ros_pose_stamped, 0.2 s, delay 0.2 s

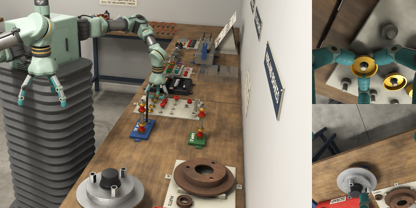R 383 -368 284, 0 0 -100, 55 84 0, 142, tips 0 -82 147, 71 41 147, -71 41 147. L 385 417 4, 0 0 -100, 99 -15 0, 28, tips 0 22 131, 19 -10 131, -19 -11 131. Base. Camera 1246 -1190 776, -43 81 -40, 87 49 3
right_pose: {position: {x: 0.3826, y: -0.3680, z: 0.2840}, orientation: {x: 0.284, y: 0.959, z: 0.000, w: 0.002}}
right_gripper: {position: 0.1421}
right_thumb: {thumb_x: 0.0000, thumb_y: -0.0818, thumb_z: 0.1467}
right_index: {index_x: 0.0707, index_y: 0.0408, index_z: 0.1467}
right_middle: {middle_x: -0.0707, middle_y: 0.0408, middle_z: 0.1467}
left_pose: {position: {x: 0.3850, y: 0.4172, z: 0.0035}, orientation: {x: 0.759, y: 0.652, z: 0.000, w: 0.000}}
left_gripper: {position: 0.0280}
left_thumb: {thumb_x: 0.0000, thumb_y: 0.0222, thumb_z: 0.1310}
left_index: {index_x: 0.0192, index_y: -0.0105, index_z: 0.1309}
left_middle: {middle_x: -0.0189, middle_y: -0.0111, middle_z: 0.1307}
base: {forward: 0.0000, left: 0.0000, turn_left: 0.000}

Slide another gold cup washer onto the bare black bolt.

right_pose: {position: {x: 0.3825, y: -0.3680, z: 0.2840}, orientation: {x: 0.284, y: 0.959, z: 0.000, w: 0.002}}
left_pose: {position: {x: 0.3852, y: 0.4169, z: 0.0142}, orientation: {x: 0.759, y: 0.651, z: 0.000, w: 0.000}}
left_gripper: {position: 0.0131}
left_thumb: {thumb_x: 0.0000, thumb_y: 0.0112, thumb_z: 0.1247}
left_index: {index_x: 0.0043, index_y: -0.0025, index_z: 0.1220}
left_middle: {middle_x: -0.0041, middle_y: -0.0020, middle_z: 0.1219}
